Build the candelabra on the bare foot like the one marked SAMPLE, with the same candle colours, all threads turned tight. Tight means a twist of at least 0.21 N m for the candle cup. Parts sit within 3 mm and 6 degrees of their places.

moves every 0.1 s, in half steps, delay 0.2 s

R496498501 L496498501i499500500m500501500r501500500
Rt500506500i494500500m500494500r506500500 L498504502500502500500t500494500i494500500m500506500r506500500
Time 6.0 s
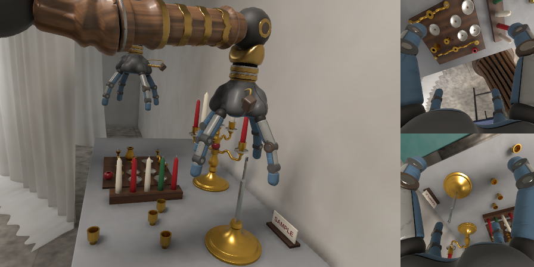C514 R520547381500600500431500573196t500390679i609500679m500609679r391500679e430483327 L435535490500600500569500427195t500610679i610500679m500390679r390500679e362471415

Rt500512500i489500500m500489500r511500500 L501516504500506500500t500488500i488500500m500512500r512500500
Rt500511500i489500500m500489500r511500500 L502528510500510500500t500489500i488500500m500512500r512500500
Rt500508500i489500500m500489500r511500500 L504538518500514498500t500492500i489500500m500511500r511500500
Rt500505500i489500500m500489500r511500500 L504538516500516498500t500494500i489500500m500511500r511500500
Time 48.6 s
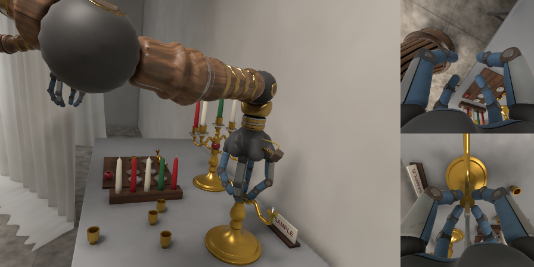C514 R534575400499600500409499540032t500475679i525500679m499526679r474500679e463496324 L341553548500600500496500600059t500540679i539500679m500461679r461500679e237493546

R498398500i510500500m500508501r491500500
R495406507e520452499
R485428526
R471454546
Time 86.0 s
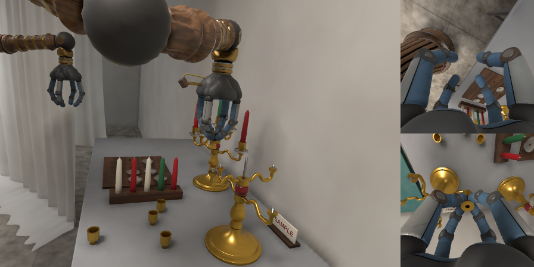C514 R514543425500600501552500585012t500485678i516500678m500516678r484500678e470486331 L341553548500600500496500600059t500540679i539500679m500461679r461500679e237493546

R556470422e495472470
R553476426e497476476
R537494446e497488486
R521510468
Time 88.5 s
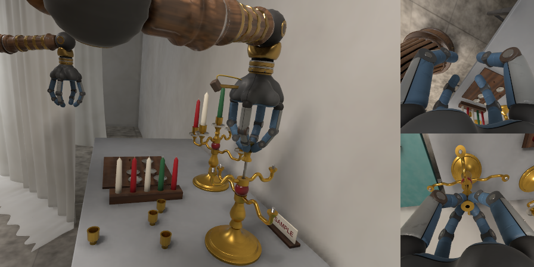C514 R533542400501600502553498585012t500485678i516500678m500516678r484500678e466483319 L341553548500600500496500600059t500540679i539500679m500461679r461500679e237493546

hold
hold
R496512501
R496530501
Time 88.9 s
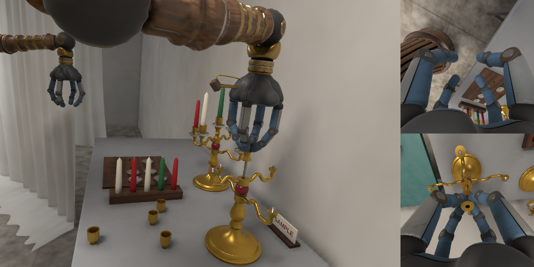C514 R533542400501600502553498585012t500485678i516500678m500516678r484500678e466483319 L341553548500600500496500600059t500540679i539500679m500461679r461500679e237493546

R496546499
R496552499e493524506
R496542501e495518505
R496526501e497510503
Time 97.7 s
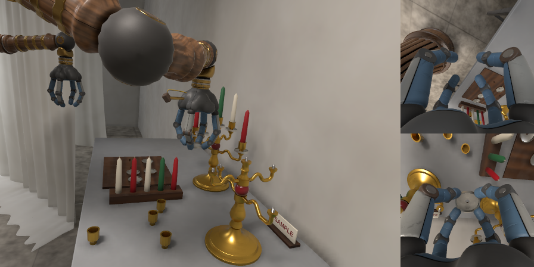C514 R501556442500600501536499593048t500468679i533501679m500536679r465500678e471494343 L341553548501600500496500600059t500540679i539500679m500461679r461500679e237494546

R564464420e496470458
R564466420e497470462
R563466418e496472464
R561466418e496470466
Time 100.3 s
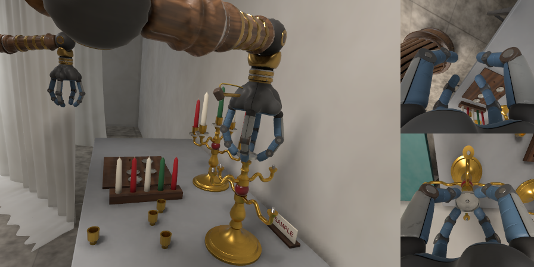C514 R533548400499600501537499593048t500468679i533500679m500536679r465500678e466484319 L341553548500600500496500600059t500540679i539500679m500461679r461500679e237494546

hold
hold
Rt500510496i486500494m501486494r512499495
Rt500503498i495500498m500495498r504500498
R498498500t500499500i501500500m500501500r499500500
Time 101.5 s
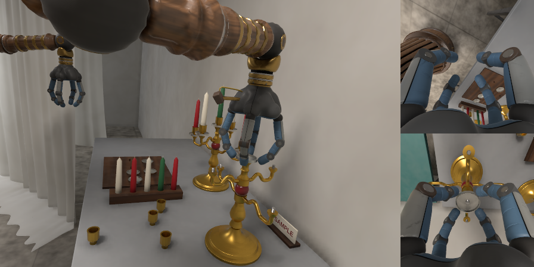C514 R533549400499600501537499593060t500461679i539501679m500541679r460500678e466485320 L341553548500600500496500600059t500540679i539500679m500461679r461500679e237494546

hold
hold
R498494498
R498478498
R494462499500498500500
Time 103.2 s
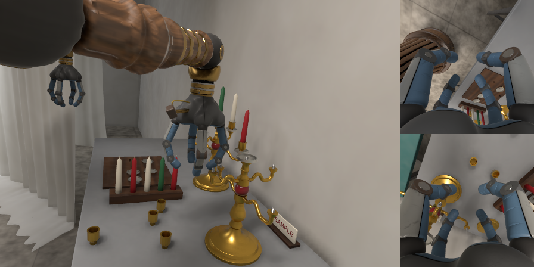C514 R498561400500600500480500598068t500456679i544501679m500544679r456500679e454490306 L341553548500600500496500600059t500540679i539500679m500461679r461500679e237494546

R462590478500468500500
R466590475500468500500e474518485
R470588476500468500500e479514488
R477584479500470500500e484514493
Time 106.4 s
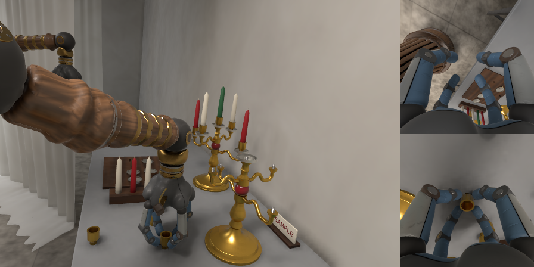C514 R486609391500600500438500578038t500471678i529500679m500529678r471500679e441505303 L341553548500600500496500600059t500540679i539500679m500461679r461500679e237494546

Rt500505500
Rt500504500
R500498500t500505500
Rt500505500
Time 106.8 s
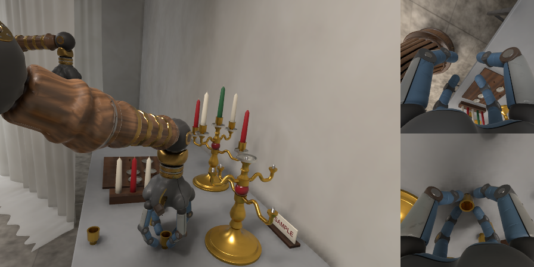C514 R486609391500600500437500578037t500476679i532500679m500532679r468500679e441505303 L341553548500600500496500600059t500540679i539500679m500461679r461500679e237494546

R498498500500502500500t500505500
Rt500505500
R498494498t500505500
R500478498500498500500t500505500
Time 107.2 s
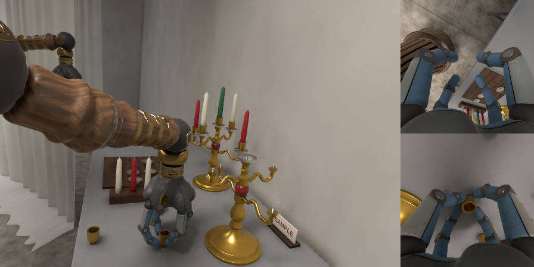C514 R486609391500600500438500578031t500482679i532500679m500532679r468500679e441505303 L341553548500600500496500600059t500540679i539500679m500461679r461500679e237494546

R500456498500494500500t500501499i498500499m500499499r502500499
R502426498500482500500t500504497i493500497m500492497r508500497
R504404499500470500500t500508495i486500495m500486495r514500495
R508396498500466500500t500509495i486500494m500485494r515500494
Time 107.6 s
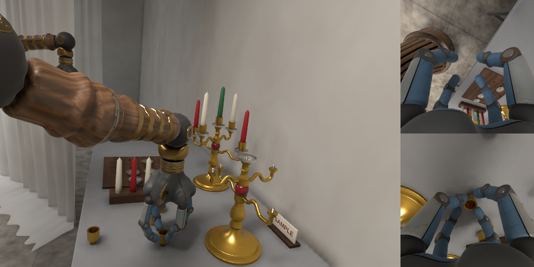C514 R486604391500600500436500577027t500487679i531500679m500533679r468500679e442502302 L341553548500600500496500600059t500540679i539500679m500461679r461500679e237494546

R510394500500466502500t500497502i504500502m500504502r497500502
R512392499500466502500t500497504i504500504m500504504r497500504
R515394501500466502500m500504505
R523396503500464500500t500502502i499500502r502500502
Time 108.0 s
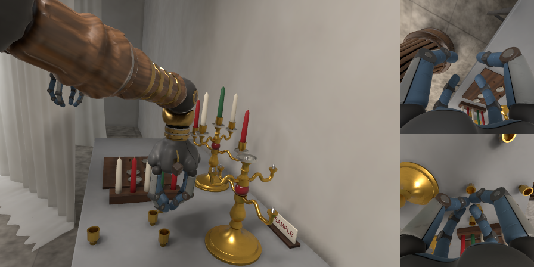C514 R488582391501600500419500559008t500494675i520500674m500521674r481500674e448487297 L341553548500600500496500600059t500540679i539500679m500461679r461500679e237494546

R534400505500464500500t500504500i496500500m500496500r504500500
R535424508500472502500i496500500m500495500r505500500
R520466506i495500500m500495500r505500500
R504494501i496500500m500495500r505500500
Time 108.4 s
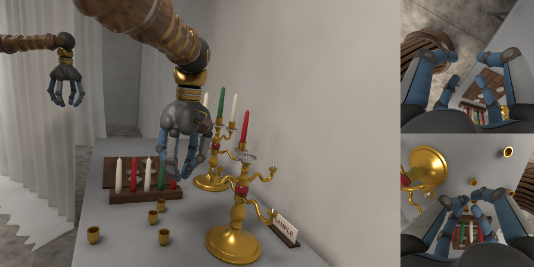C514 R493559392501600500406501535013t500492679i523500679m500525679r478500679e453472296 L341553548500600500496500600059t500540679i539500679m500461679r461500679e237494546

Ri495500500m500495500r505500500
Rt500497501i494500500m500494500
R487504497t500487501i501500500m500501500r497500500
R474514494t500482500i508500499m500508499r491500499
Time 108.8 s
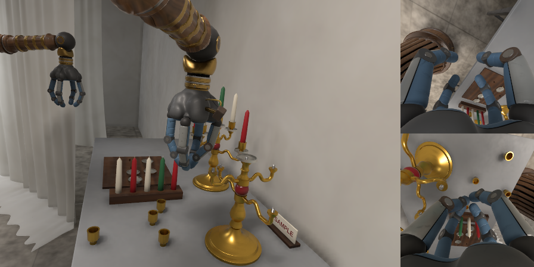C514 R496555392500600500405500530005t500494679i518500679m500519679r483500679e455469297 L341553548500600500496500600059t500540679i539500679m500461679r461500679e237494546

R463536492t500480500i514500500m500514500r486500499
R455558492500498500500t500485500i513500500m500513500r487500500
R460576495
R473584500t500497500
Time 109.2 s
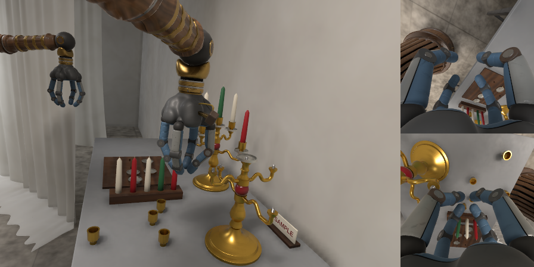C514 R491559391500600500405500530027t500476679i523500678m500523678r477500678e453471296 L341553548500600500496500600059t500540679i539500679m500461679r461500679e237493546

R483588506
R490590509
R493590506500498498500
R495586505
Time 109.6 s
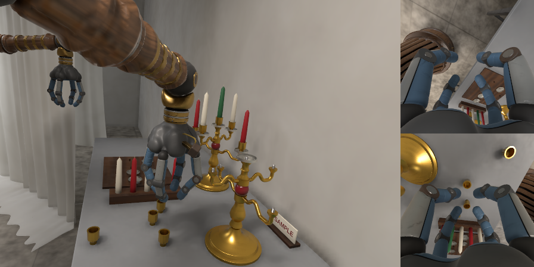C514 R485578392500600500404499529044t500468679i531500679m500531679r469500679e450482297 L341553548500600500496500600059t500540679i539500679m500461679r461500679e237494546

R495568505
R497548503
R500526500
R498508498
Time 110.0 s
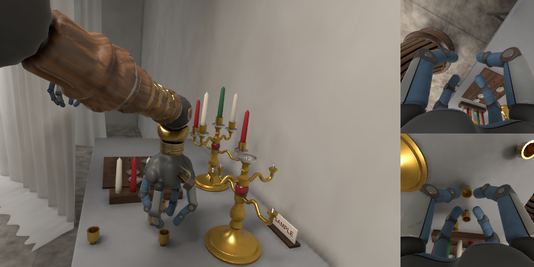C514 R484597393500600500404500529044t500468679i531500679m500532679r468500679e449492301 L341553548500600500496500600059t500540679i539500679m500461679r461500679e237494546

hold
hold
R498516498
R498534500
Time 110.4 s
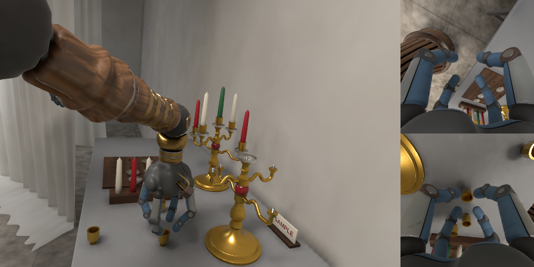C514 R484600393500600500404500529044t500468679i531500679m500532679r468500679e448494302 L341553548500600500496500600059t500540679i539500679m500461679r461500679e237494546

R500540500
R500534500
R498518498
R498504498
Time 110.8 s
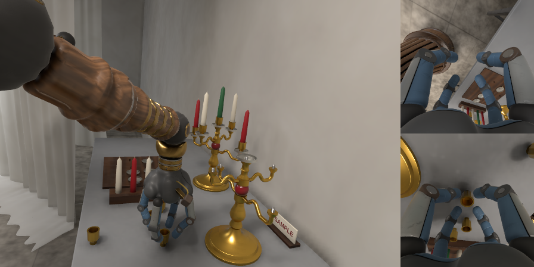C514 R484607393500600500404500529044t500468679i531500679m500532679r468500679e448497304 L341553548500600500496500600059t500540679i539500679m500461679r461500679e237494546

hold
hold
Rt500506500i496500500m500495500r505500500
R500498500500498500500
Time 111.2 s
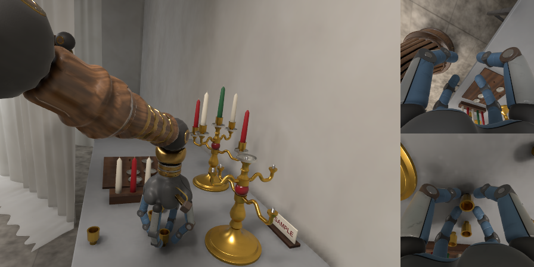C514 R484609393500600500404500529044t500468679i531500679m500532679r468500679e447498304 L341553548500600500496500600059t500540679i539500679m500461679r461500679e237494546

Rt500506500i496500500m500495500r506500500
Rt500506500i495500500m500495500r506500500
R498498498t500506500m500495500r506500500
Rt500506500i495500500m500495500r506500500
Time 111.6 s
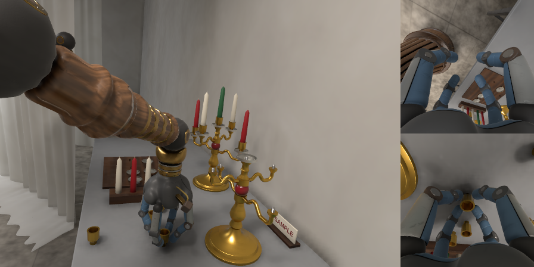C514 R484609393500600500404500528032t500475679i527500679m500527679r474500679e448498304 L341553548500600500496500600059t500540679i539500679m500461679r461500679e237494546

Rt500501499i495500500m500500499r506500499
Rt500500499i498500500m500500499r501500499
Rt500506497i495500497m500492496r507500496
R498496500t500511496i489500494m500486495r513500494
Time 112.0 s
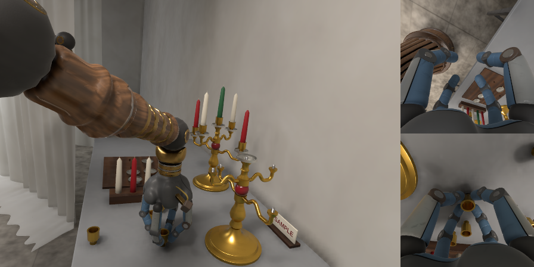C514 R484609393500600500404500528028t500478680i524500680m500525679r478500680e448498304 L341553548500600500496500600059t500540679i539500679m500461679r461500679e237494546

R498480500t500513494i485500491m500483492r517500491
R500458502500498500500
R505432511500492500500
R510414524500484500500i486501493m499484492r516499492
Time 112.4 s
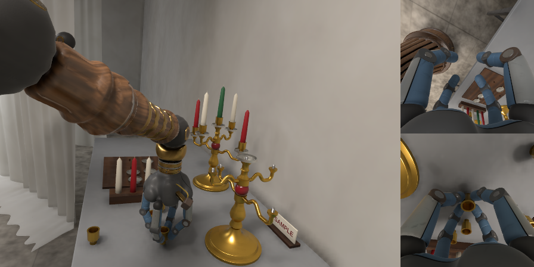C514 R484606393500600500404500528024t500480679i523500678m501524679r479501679e448497304 L341553548500600500496500600059t500540679i539500679m500461679r461500679e237494546

R519406530500480500500
R524406533500480500500
R531408530500482502500
R536408524500482502500
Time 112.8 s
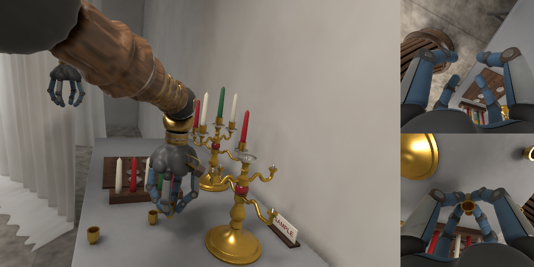C514 R488587399501600500401501516024t500480679i523500678m500524679r479501679e454488304 L341553548500600500496500600059t500540679i539500679m500461679r461500679e237494546

R543408517500482500500
R545410508500482500500
R548412503500482500500
R553414500500484500500e521444512
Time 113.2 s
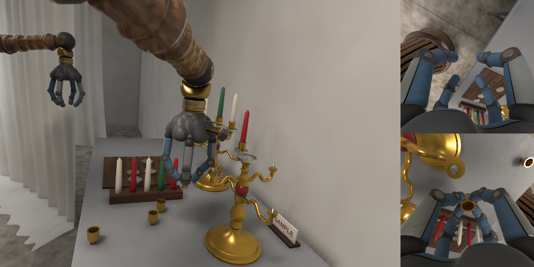C514 R497567404500600500400500502024t500480679i523500678m500524679r479501679e461475307 L341553548500600500496500600059t500540679i539500679m500461679r461500679e237494546

R561420498500484500500e522444517
R567426499500482500500e521454520
R573430496500482500500e519458520
R575436489500482500500e517462521
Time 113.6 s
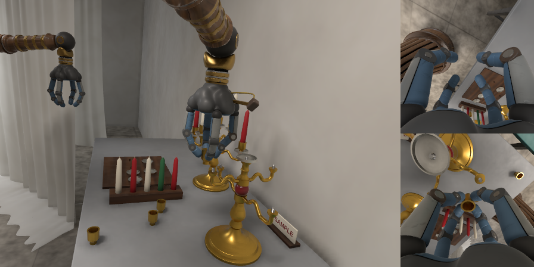C514 R510549404500600500401500488024t500480679i523500678m500524679r479501679e466463310 L341553548500600500496500600059t500540679i539500679m500461679r461500679e237493546

R577454486500482500500e518472527
R575476485500482498500
R555500488500486498500
R531514491500492498500
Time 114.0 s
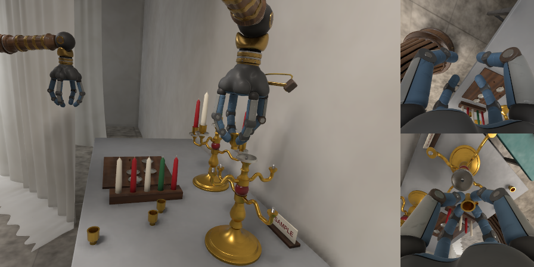C514 R527537402499600500403499474024t500480679i523500678m500524679r479501679e470454314 L341553548500600500496500600059t500540679i539500679m500461679r461500679e237493546

R511514495500496498500
hold
hold
hold
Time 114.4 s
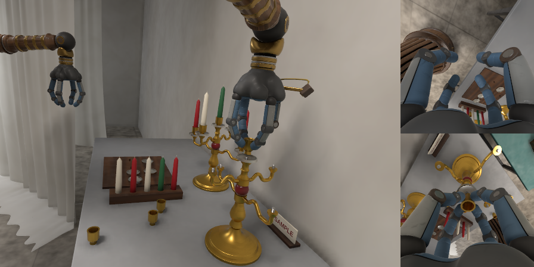C514 R534540400499600500405499468024t500480679i523500678m500524679r479501679e471456317 L341553547500600500496500600059t500540679i539500679m500461679r461500679e237493546

hold
hold
R500506500502500502500
R502512502505500503500
R500514502
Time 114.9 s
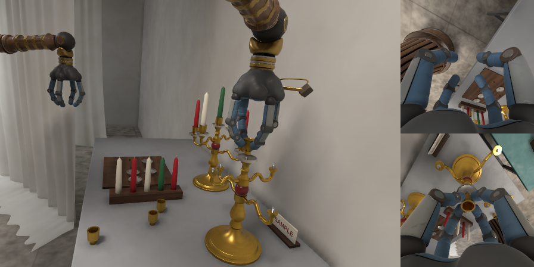C514 R534540400500600500405500468024t500480679i523500678m500524679r479501679e471456317 L341553548500600500496500600059t500540679i539500679m500461679r461500679e237493546

R498510500
R498506498500500500500
R498500498
hold
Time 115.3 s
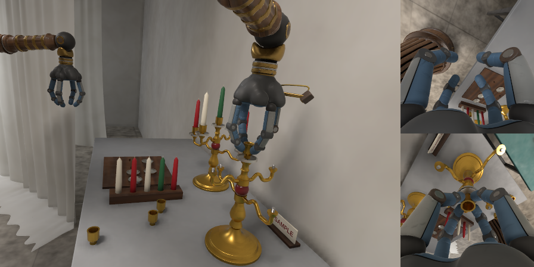C514 R534543401498600502405499468024t500480679i523500678m500524679r479501679e471458317 L341553547500600500496500600059t500540679i539500679m500461679r461500679e237493546

hold
R498500498500540500500e503500505
R498500498498580502500t500510495m498483492r516498491
R498500498498592502500e504506507
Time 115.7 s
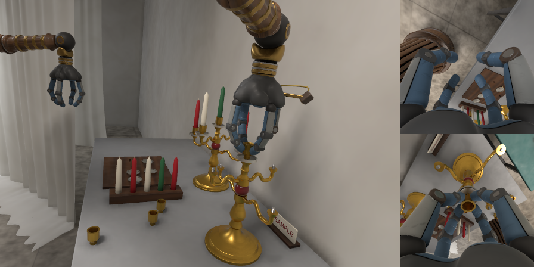C514 R534543400498600502404499472024t500480679i523500678m500524679r479501679e471459318 L341553548500600500496500600059t500540679i539500679m500461679r461500679e237493546

R498500500498592500500
R498500500498592500500
R498500500498592502500e501510506
R498500500498592502500
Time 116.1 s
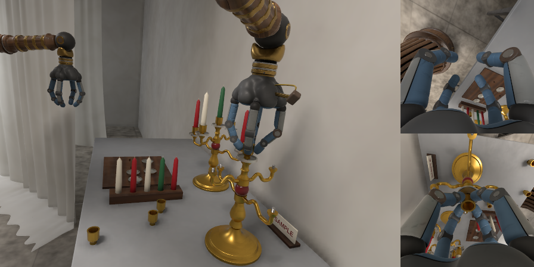C514 R534543400499600502409498541024t500480679i523500678m500524679r479501679e471459317 L341553548500600500496500600059t500540679i539500679m500461679r461500679e237494546

R497500503498592502500e504502507
R497500503498592502500
R498500502498592502500
R498500502498594500500e501510506
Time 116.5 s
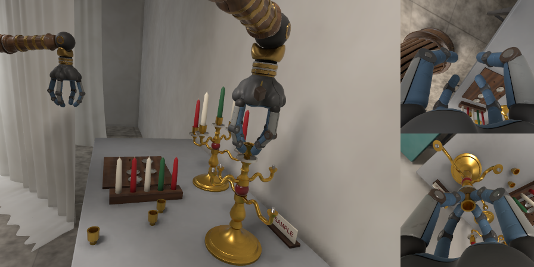C514 R534543400498600502457498590024t500480679i523499678m501523679r479500679e471461317 L341553547500600500496500600059t500540679i539500679m500461679r461500679e237493546

R498500502498594500500
R498500502500592502500e501510504
R498500502500592502500i485503492r514499492
R498500502498592500500e501510506
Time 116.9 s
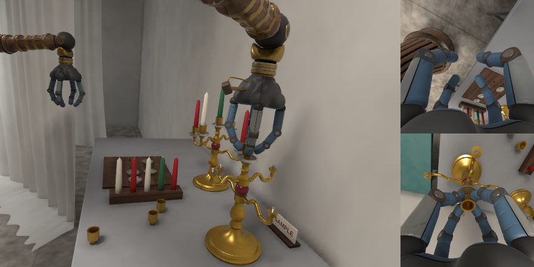C514 R534543400498600501527499596024t500479679i523499679m501522679r479500679e471463318 L341553547500600500496500600059t500540679i539500679m500461679r461500679e237493546

R501500504498592500500
R501500504500592502500e501510506
R500500502500592502500
R500500502500592500500m499486493
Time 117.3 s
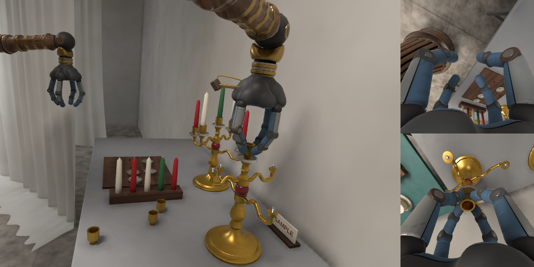C514 R534543400498600501583501555024t500479680i523499678m500522679r479499679e470465318 L341553547500600500496500600059t500540679i539500679m500461679r461500679e237493546

R500500502498592500500e501510506
R500500502498594500500i487502493r516501492
R502500502500594500500e499516504
R502500502500592500500
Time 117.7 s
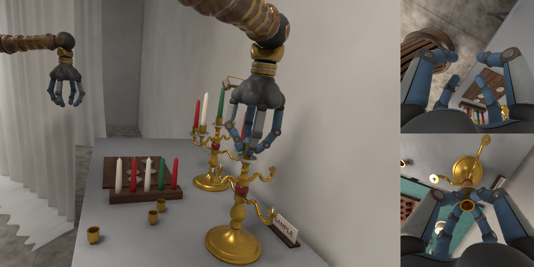C514 R534543400498600501599502487024t500479680i522500678m499522679r478499679e470467318 L341553547500600500496500600059t500540679i539500679m500461679r461500679e237494546

R502500502498592500500e499514506
R502500502498592500500
R500500502500592500500t500513494i487500494e499514504
R500500500500592500500
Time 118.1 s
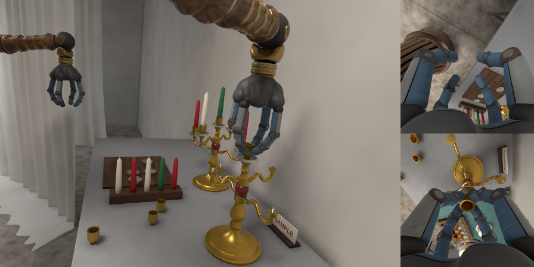C514 R534543400498600501567502426024t500479680i522500678m499522679r478499679e470470318 L341553548500600500496500600059t500540679i539500679m500461679r461500679e237493546

R502500500498592500500e499516506
R502500500498594500500
R500500500498594500500e500516508
R500500500500580500500m501484492
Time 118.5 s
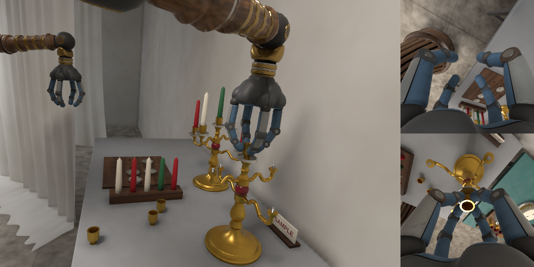C514 R534543400498600501502501400024t500480680i522500678m499523679r478500679e469474319 L341553548500600500496500600059t500540679i539500679m500461679r461500679e237494546

R500500500500544500500
R500500498500514500500
hold
hold
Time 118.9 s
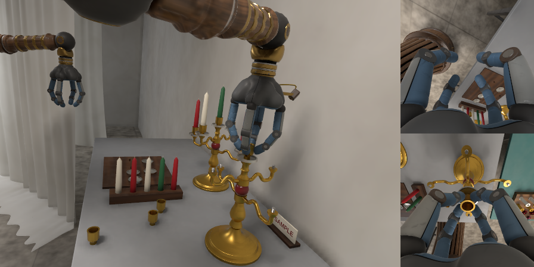C514 R534543401498600502456501410024t500480679i522500678m499523679r478500679e468477319 L341553548500600500496500600059t500540679i539500679m500461679r461500679e237494546

R500500500500496500500t500507496i492499496m500489495r511500495
R500500498500490500500t500502499i498500499m500497499r503500499
R500500498502480500500t500499500i501500500m500501500r499500500
R500500498502468500500t500499500i501500500r499500500e504488501
R498500498502442498500t500498500i502499500m501502500r498501500
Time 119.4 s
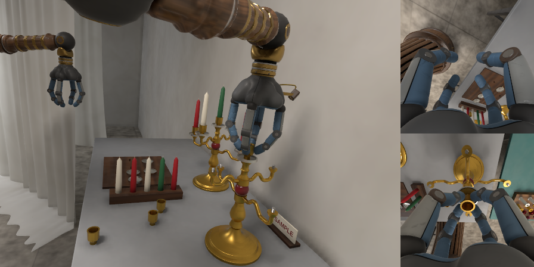C514 R534543400498600502459500409025t500479680i522501678m499524679r478500680e468477319 L341553548500600500496500600059t500540679i539500679m500461679r461500679e237494546

R498498498502418498500t500498500i502499500m501502500
R498498498502408498500t500492499i507500500m501506499r494501499e507482503
R498498498502406498500t500493499i506500500m500505499
R498496498502404498500t500496499i503500500m500502499r496500499e504484501
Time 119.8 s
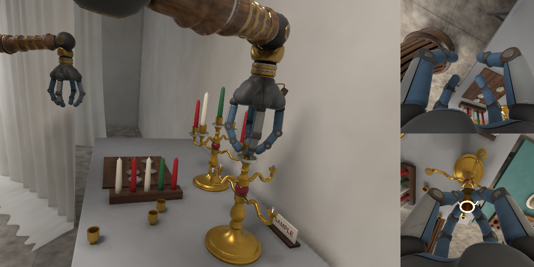C514 R534544400498600502500502400030t500477680i524500678m499526680r475500680e469475319 L341553548500600500496500600059t500540679i539500679m500461679r461500679e237494546

R498496498502404500500r499500500e504482501
R498498498502406500500
R496498501502406500500r501500500e505486503
R498498500502406498500
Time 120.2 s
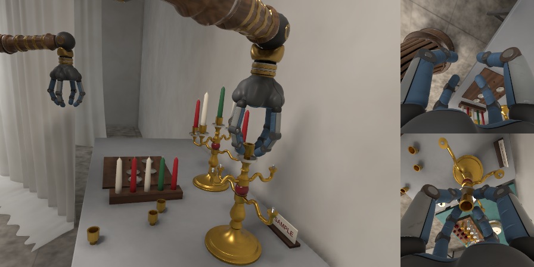C514 R534543400498600502568502426040t500471679i529500678m500530679r470500679e469471318 L341553548500600500496500600059t500540679i539500679m500461679r461500679e237493546

R498496498503406497500e504482501
R496498499504406499500
R498496498502406498500
R498498498502406498500e506492507
